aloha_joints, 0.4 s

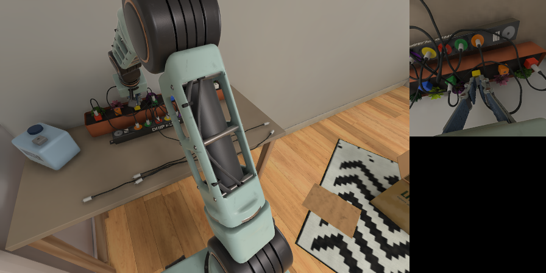R joints -8 29 1 92 -9 26 12, 700 83 903, 55 2 -83, -5 100 -1, 11. Torso joints 210. Base. Camera -9 99 1348, 63 -30 -71, -43 -90 0
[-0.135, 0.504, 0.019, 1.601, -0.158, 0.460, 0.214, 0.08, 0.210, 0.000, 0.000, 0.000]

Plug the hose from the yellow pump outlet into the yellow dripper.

[-0.218, 0.528, -0.061, 1.581, -0.185, 0.484, 0.355, 0.00, 0.210, 0.000, 0.000, 0.000]
